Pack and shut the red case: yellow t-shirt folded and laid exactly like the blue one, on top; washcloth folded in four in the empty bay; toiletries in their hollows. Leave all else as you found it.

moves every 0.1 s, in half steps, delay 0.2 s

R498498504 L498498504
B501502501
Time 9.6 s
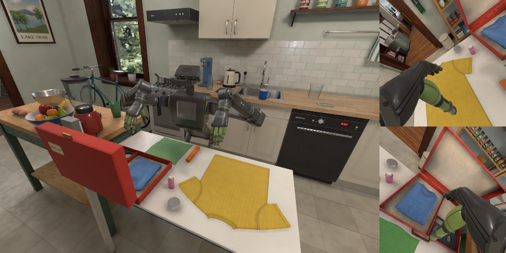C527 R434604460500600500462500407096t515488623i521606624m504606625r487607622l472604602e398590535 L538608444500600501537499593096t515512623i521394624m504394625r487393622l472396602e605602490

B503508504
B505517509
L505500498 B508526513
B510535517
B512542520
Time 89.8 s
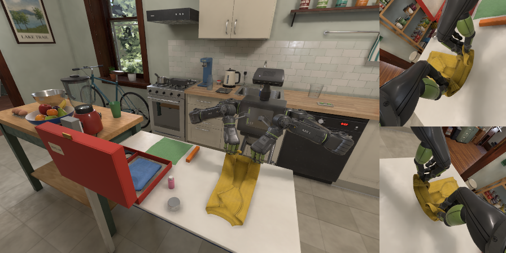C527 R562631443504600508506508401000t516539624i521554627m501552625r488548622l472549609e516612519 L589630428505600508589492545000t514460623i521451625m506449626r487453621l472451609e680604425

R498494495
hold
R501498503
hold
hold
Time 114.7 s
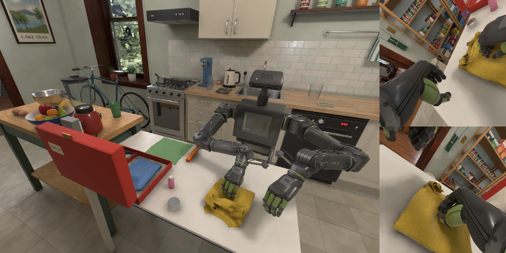C527 R554660395480594472446466423004t515537624i521557625m504557625r487557622l472559609e522635480 L584638364491598485590515542036t515479625i521428625m504428625r487427622l472425609e680611404

Rt500504499i500497499l501498500
Rt500501500i500499500m500499500
hold
Rt500499501i500499500r500499500l500499500
hold
Rt500499501i500500499m500501501
R497500501502500496500t500490502i500509502m500509503r499509502l497508502
R496500498504500495500t500468503i501530504m500528504r498533504l495529502
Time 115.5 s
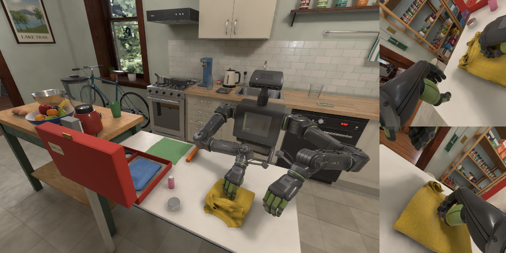C527 R554660395480594472446466423000t515541623i521554625m504554624r487550622l473552610e522635480 L584638364491598485590515542036t515479625i521428625m504428625r487427622l472425609e680611404

R495500496507500494500t500451500i500542502m500541502r499546502l498541497
R497500497510500493500t500452498i500540497m500539499r500542498l502538492
R496508498511500494500t501454493m500524497r502524496l503520493
R495516498511500496500t501462489m500512497r502512496l503512494
R495516496508500497500t502472489m500505498r501505498
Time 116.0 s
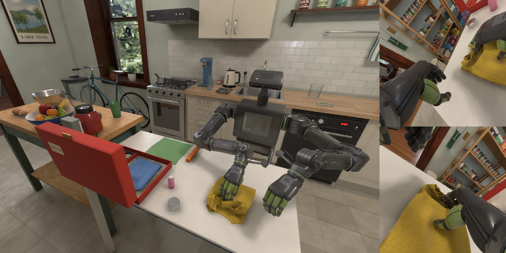C527 R554658393484596476444471422069t514511627i521595627m504594628r486595625l469592608e523633479 L584637365491598485590515542036t515479625i521428625m504428625r487427622l472425609e680611404

R497512497503500497500t502484492i500503499
R496506498501500498500t501495497
R496502498503500499500t501502501
R495500496t500507504
R495500496500500500500t500510506
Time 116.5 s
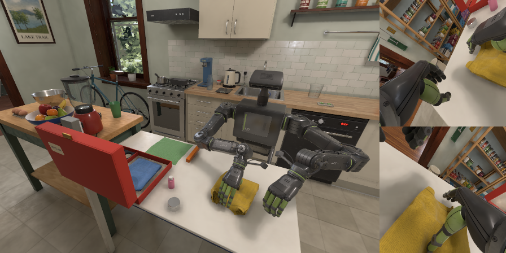C527 R553660392488598483443480420096t516470614i521605624m504606625r487607622l472604602e524633478 L584638364491598485590515542036t515479625i521428625m504428625r487427622l472425609e680611404

R495500496501500498500t500513506
R493500497501500498500t500513505
R493502495501500498500t500511504
R493502495503500499500t500509503
R495502496t500509503
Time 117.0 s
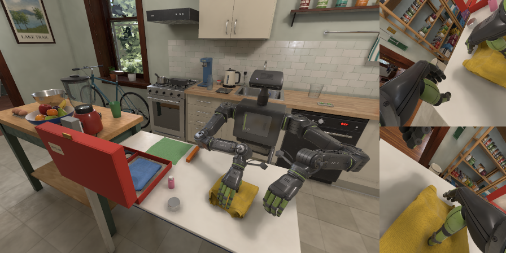C527 R552660391490599486443483420096t516482621i521606624m504606625r487607622l472604602e524632477 L584638365491598485590515542036t515479625i521428625m504428625r487427622l472425609e680611404

R495502496500500500500
R495500496501500498500t500507502
R495500496t500507502
R495502496500500500500
R495500498500500500500t500505501
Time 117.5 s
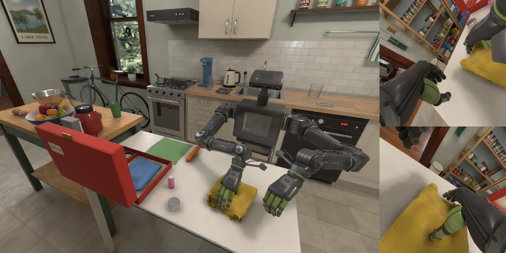C527 R550660389492599489442487419096t515489623i521606624m504606625r487607622l472604602e525631476 L584638365491598485590515542036t515479625i521428625m504428625r487427622l472425609e680611404

R495500498500500500500
R495500496500500500500
R495500496500500500500t500502500
R495500496500500500500t500501500
R495500496500500500500
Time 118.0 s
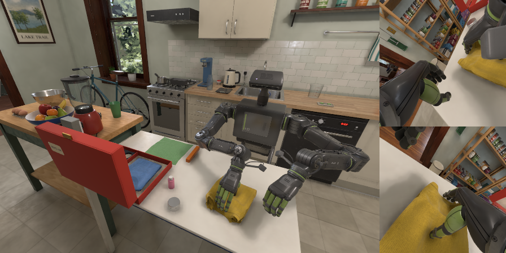C527 R549660388493599491442489419096t515493624i521606624m504606625r487607622l472604602e526630476 L584638365491598485590515542036t515479625i521428625m504428625r487427622l472425609e680611404

R495500496500500500500t501501500e499492497
R495500496500500500500t501500499
R493500497
R495498496500500500500
R495498496
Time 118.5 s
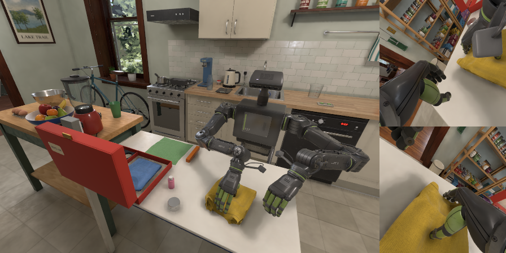C527 R548660386494600492442490419096t515492623i521606624m504606625r487607622l472604602e526629475 L584638365491598485590515542036t515479625i521428625m504428625r487427622l472425609e680611404

R495498496500500500500
R497498497
R496498498
R496498498501500498500
R496498498
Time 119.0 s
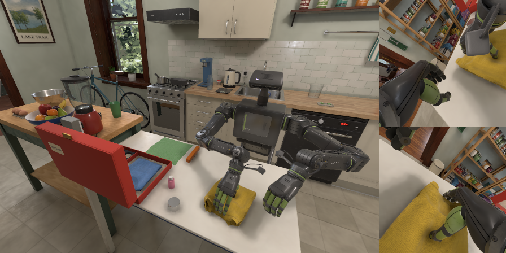C527 R547660385494600493442491419096t516491622i521606624m504606625r487607622l472604602e527628474 L584638364491598485590515542036t515479625i521428625m504428625r487427622l472425609e680611404

hold
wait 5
R498498504
hold
hold
Rt499501501
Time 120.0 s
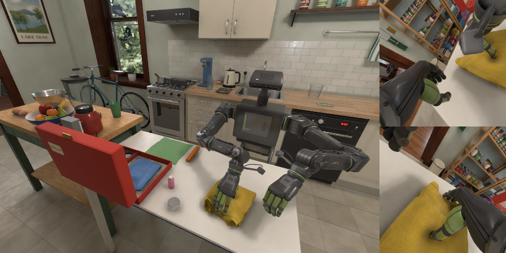C527 R547660384495600494442492419096t516491622i521606624m504606625r487607622l472604602e527628474 L584638364491598485590515542036t515479625i521428625m504428625r487427622l472425609e680611404

hold
hold
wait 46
Lt500501500i500499500m500499500r500499500l500499500
R498490504 Lt500505500i500495500m500495500r500495500l500495500
R498480504
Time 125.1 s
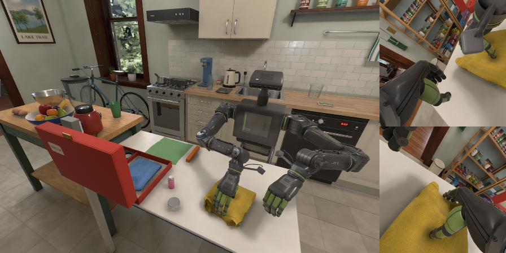C527 R547660384495600494442492419096t516492623i521606624m504606625r487607622l472604602e527628474 L584638364491598485590515542036t515479625i521428625m504428625r487427622l472425609e680611404

R499474502
R499472502t500497500
R499472502t500496500
R499474502500498500500 L500496504501502498500
R499474502503494499500 L502496510504508495500
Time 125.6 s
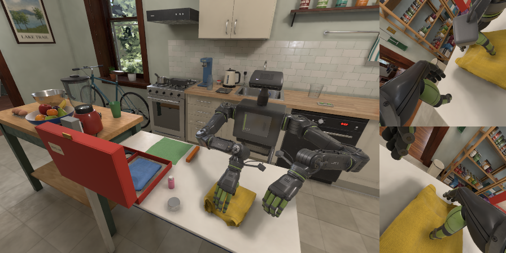C527 R546655384495600494442492419096t515490623i521606624m504606625r487607622l472604602e527626474 L584638364491598485590515542046t515483625i521423625m504423625r487422622l472420609e680611404

R498472499503490497500 L505496518510516493500
R496470498505486498500 L506498520513518490500
R496470498506486496500 L506498522513518490500
R496470498506486496500 L506496522513518490500
R496472498504486495500 L507496523510520491500
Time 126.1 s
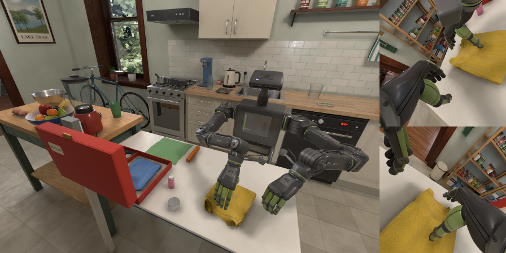C527 R546648384497600497449496414096t515488623i521606624m504606625r487607622l472604602e526622473 L586638368495600493594507532046t515484625i521423625m504423625r487422622l472420609e679610404

R492478499503478497500 L505498528507524494500
R488484497500470500500 L503500534503528499500
R486484496497466501500 L502500536500530500500
R488486497497466501500 L502498536500530500500
R488486497500466500500 L503500538501530498500
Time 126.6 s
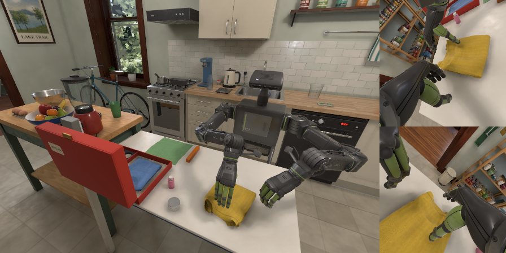C527 R544643382500600500468500405096t515488623i521606624m504606625r487607622l472604602e525618473 L587638375499600500599501511046t515484625i521423625m504423625r487422622l472420609e678610403

R486488496500466500500 L503500538500530500500
R488488497500466500500e495486502 L501498538500530500500
R487486499498466499500 L502498536500530500500
R488486497497466501500 L501500538500530500500
R488488497499470502500 L502500536500528500500
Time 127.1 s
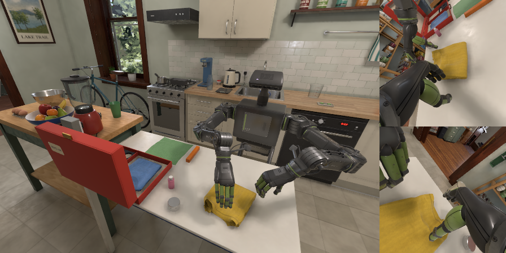C527 R541640381500600501500501400096t515488623i521606624m504606625r487607622l472604602e523616474 L588638385500600500598500482046t515484625i521423625m504423625r487422622l472420609e678612403

R494492499500480500500 L501498522500518500500
hold
hold
R499498502
hold
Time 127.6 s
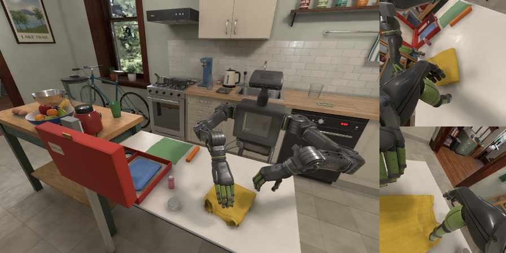C527 R539638380500600500518500402096t515488623i521606624m504606625r487607622l472604602e523614474 L588638390499600500594501466046t515484625i521423625m504423625r487422622l472420609e676613403

hold
hold
hold
L498498504
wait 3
R498498504 L498496504
R497498507500502500500 L496496505 B500499502
R493498510 L495496507500502500500e496492498 B501498505
R493498512500502500500 L493498506 B502498507
R490498513500504500500 L491498505500504500500 B502497509
R487496514500506500500 L488498508500506500500 B502496511
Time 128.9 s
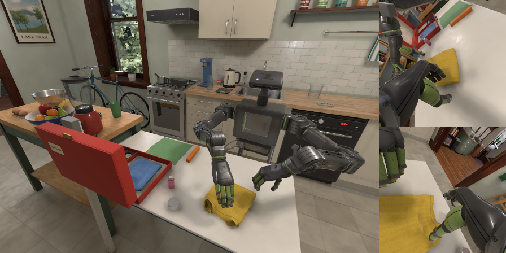C527 R539638380500600500518500402096t515488623i521606624m504606625r487607622l472604602e522615474 L588638391499600500594501466046t515484625i521423625m504423625r487422622l472420609e676613404

R485498520500506500500 L487498510 B503495513
R484498521500506500500 L486498511498506499500 B504495515
R481498522500506500500 L484498511500508500500 B504494517
R481498522500506500500 L482498512500508500500 B504493518
R478498525500508500500 L481498514500508500500 B504493519
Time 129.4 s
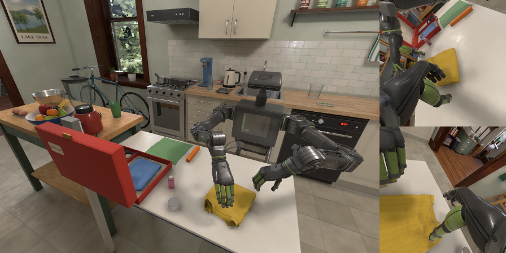C527 R539638380500600500517500402096t515488623i521606624m504606625r487607622l472604602e518617472 L588638390500600500594500466046t515484625i521423625m504423625r487422622l472420609e676612405

R476498529500508500500 L480496515500508500500 B505493521
R476498529500508500500e474502524 L481496514500508500500 B505492522
R476498529500508500500 L479498513500508500500 B505492523
R476498531500510500500 L477500514500508500500 B505492523
R476500531500510500500 L478500515500510500500 B506491523
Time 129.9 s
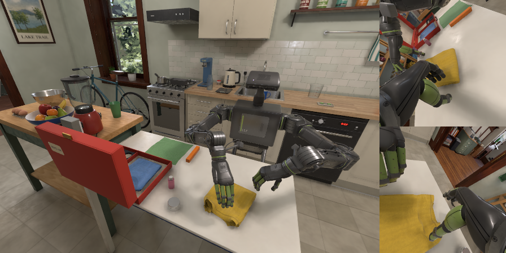C527 R539638380500600500518500402096t515488623i521606624m504606625r487607622l472604602e510618469 L588638390500600500594500466046t515484625i521423625m504423625r487422622l472420609e674612408

R476496529500508500500 L479496513498510499500 B506491524
R475496528501508498500 L477496514498510499500 B505492524
R476498529501510498500 L478498515500508500500 B505492524
R478498530500510500500 L482498516500508500500 B505492523
R478498530500508500500 L481498514500508500500 B505492522
